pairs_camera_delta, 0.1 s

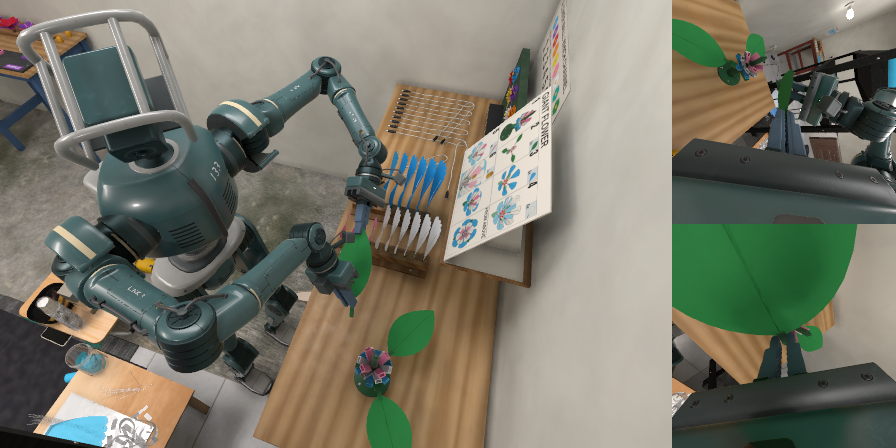R 31 183 885, 43 74 51, 76 1 -65, 9. L 59 15 918, -18 97 -19, -63 -26 -73, 1. Base. Camera 1877, -3 -59 -81

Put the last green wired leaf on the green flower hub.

R: position x=+0 y=-1 z=+0 rotation rx=-0.1 ry=+0.0 rz=+0.1 grip=-9 | L: position x=+0 y=+0 z=+0 rotation rx=+0.0 ry=+0.0 rz=+0.2 grip=-1 | base forward=+0 left=-1 turn_left=-0.4
